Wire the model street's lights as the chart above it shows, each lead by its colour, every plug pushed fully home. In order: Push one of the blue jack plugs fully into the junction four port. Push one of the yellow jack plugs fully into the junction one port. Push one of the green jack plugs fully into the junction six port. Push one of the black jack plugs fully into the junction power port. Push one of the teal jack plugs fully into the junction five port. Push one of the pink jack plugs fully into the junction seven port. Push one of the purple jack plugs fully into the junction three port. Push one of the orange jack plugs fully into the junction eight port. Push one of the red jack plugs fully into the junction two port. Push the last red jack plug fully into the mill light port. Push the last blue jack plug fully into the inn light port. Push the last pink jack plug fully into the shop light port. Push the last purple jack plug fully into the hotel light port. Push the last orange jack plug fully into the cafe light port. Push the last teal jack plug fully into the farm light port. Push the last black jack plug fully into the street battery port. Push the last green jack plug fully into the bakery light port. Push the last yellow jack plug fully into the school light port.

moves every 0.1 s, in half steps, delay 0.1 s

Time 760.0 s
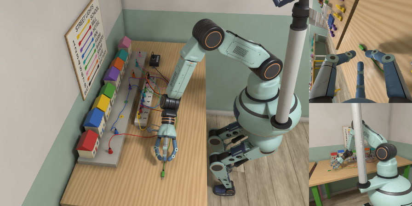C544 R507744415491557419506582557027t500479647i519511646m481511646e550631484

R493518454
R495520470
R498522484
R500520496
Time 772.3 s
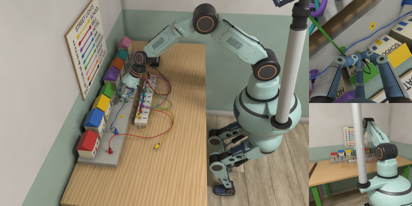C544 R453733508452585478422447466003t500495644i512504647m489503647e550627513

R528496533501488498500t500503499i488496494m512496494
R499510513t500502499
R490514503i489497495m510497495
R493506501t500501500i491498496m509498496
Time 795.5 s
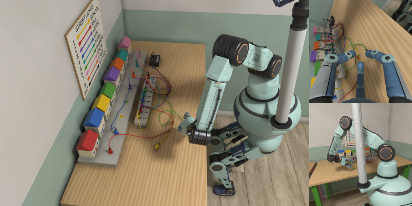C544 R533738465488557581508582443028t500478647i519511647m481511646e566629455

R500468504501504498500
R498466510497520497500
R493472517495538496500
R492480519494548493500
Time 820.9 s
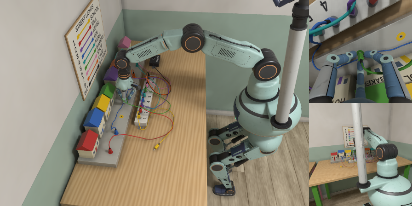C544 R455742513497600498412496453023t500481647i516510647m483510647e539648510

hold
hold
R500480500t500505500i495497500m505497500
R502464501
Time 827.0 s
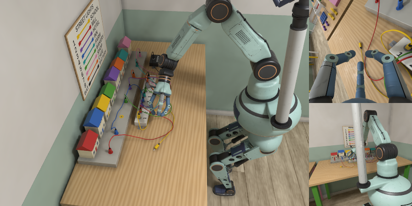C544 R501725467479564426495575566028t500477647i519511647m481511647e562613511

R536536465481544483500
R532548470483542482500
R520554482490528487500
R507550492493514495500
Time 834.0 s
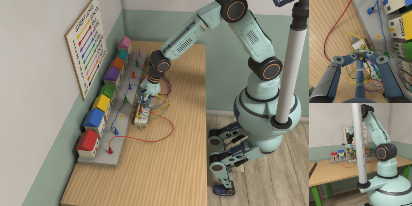C544 R482716477470595501456485588007t500490647i511505647m489505647e570608496

R419498508543472507500i479498490m522498489
R417516507542470509500
R428546507540472508500i479498489
R446570506536474506500i478497489m523498488
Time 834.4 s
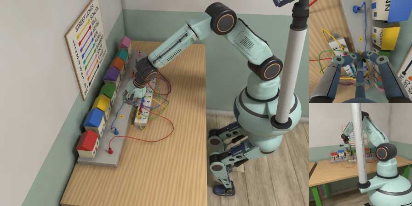C544 R464716480463590524440457567007t500490647i511505647m489505647e559618490

R467570502522484505500
R484558502509492504500i477497488
R494540508m524498488
R497522512
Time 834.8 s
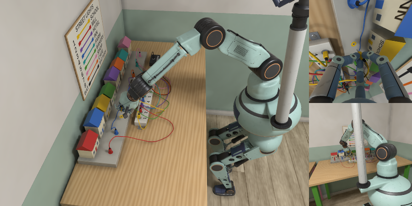C544 R455729481456583534434445550007t500490647i511505647m489505647e551630485

R499510508i476497487m524498487
R500506504m525498487
R499504502i475497487
R499502502m525498486
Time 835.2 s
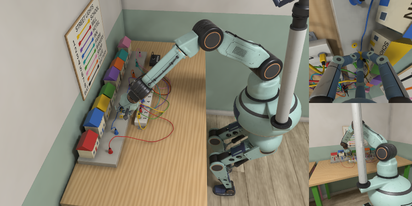C544 R454733483456583534434444550007t500490647i511506647m489505647e550631486

Ri474496486m526498486
Rm526497486
Ri474496485
Ri473496485m527497485
hold
Ri473496484
Ri472496484m528497484
Ri472495484
hold
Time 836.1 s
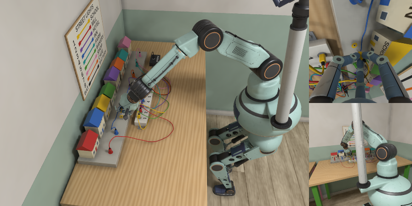C544 R454733483456583534434444550007t500490647i511506647m489505647e549631486

Ri471495483m529497483
hold
Rm529496483
Ri470495482
Rm530496482
hold
Ri469495481
Rm531496481
Ri469494481
hold
Ri468494480
Rm532496480
hold
Ri467494479m532495480
Rm533495479
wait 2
Ri466494478
Rm534495478
hold
Ri466493477
Rm535495477
Ri465493477
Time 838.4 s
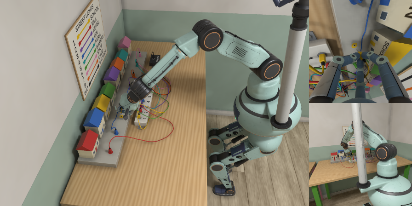C544 R454733483456583534434444550007t500490647i511505647m489505647e549631486

hold
Ri465493476
Rm536494476
Ri464493476
Ri464493475
Rm536494475
hold
Rm537494475
Ri463493474
Rm537494474
hold
Rm538494474
hold
Rm538494473
hold
Ri463493473
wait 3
Ri462493473
hold
Ri462494473m538494472
hold
hold
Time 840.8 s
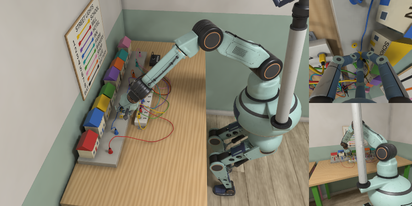C544 R454733483456583534434444550006t500490647i510505647m489505647e549631486

hold
Ri462494472
hold
Rm539495472
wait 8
R500502500
R499510497504502502500
R500518496507502505500i461495472
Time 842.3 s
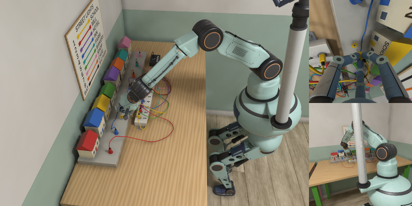C544 R454733483456583534434444550006t500490647i510505647m490505647e549631486

R500520496
R501518498
R499514502
R498510504m539495472
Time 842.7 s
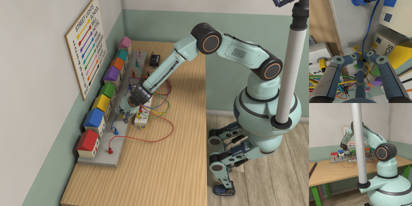C544 R454737482454581537435441549006t500490647i510506647m490505647e548634484

R498506504
R498506504
R498506504
R499504502m539496471
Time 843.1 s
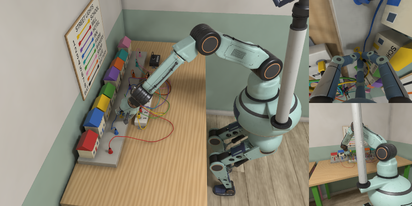C544 R454739483454581537435442549006t500490647i510506647m490505647e547635484

hold
hold
hold
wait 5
R500504500
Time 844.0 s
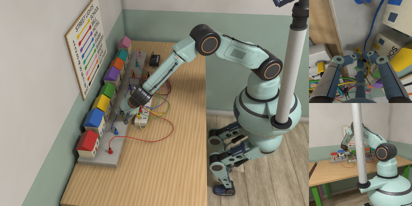C544 R454739483454581537435441549007t500490647i510506647m490506647e547636484

R500508500
R500510500
R500510500
R500512500
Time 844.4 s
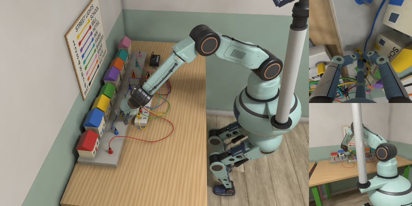C544 R454740483454581537435441549007t500490647i510506647m489507647e547636484

R500512500
hold
R500506500
Rm539494472
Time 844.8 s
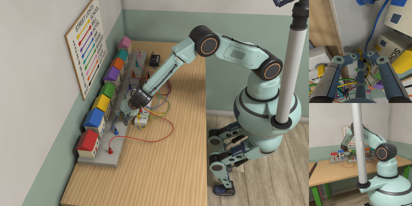C544 R454741483454581537435441549007t500490647i510507647m489507647e547637484

hold
hold
R500508500t500488500i472501477m529501477
R503510499i474502478m527502478
R503512497i476502480m526503480
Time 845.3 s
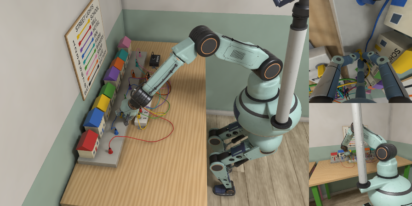C544 R454741483454581537435441549010t500487647i510508647m489508647e546637484

R503510497i477501483m524501483
R503508497i477500486m524501485
R503508497500500500500t500496501i477500486m523500486
Rt500494502i479497488m522499487
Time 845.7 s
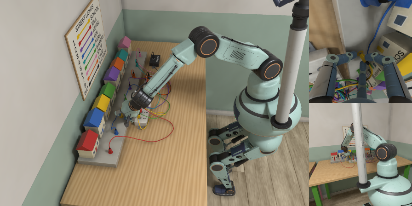C544 R454743483454581537435441549020t500482645i512514643m490515643e546638484

Rt500493503i480496490m521498489
Rt500492504i481495491m519497490
Rt500491504i482495492m518497491
Rt500490504i483494492m517496492
Rt500489504i484494493m516496493
Rt500488504i485494494m515496494
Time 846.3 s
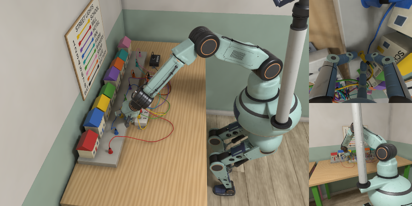C544 R455743483454581537436441549021t500482645i512515644m489515643e546637484

Rt500487503i486494494m514496494
Rt500487504i487494495m512496495
Rt500487504i487496495m511496496
Rt500487504i488497495m510496496
Rt500487504i490497496m509497497
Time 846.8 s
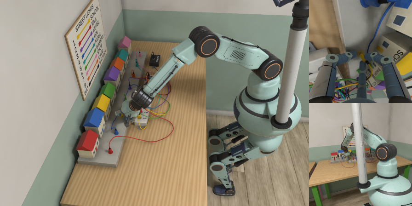C544 R455743483454581537436441549020t500480646i512513645m489513644e546637484

Rt500487504i491497497m508496497
Rt500486504i492497497m507496497
Ri494497497m506496497
Rt500486504i495497498m504496498
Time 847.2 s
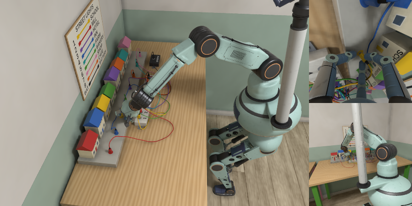C544 R455743483454581537436441549020t500480646i511512645m488512645e546637484

Rt500486504i497497498m503496498
Rt500485504i498498499m502496499
Ri500498499m501497499
Ri501498500m500497499
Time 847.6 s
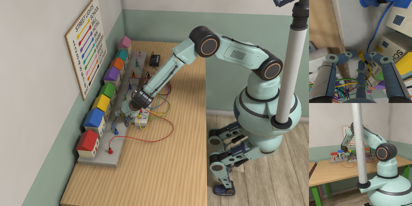C544 R454743483454581537436441549020t500479646i512511645m487510645e546637484

Ri502498500m499498500
Rt500484504i503498500m498499500
Ri504500501m497501501
Ri505502501m496503501
Ri504502502m496503502
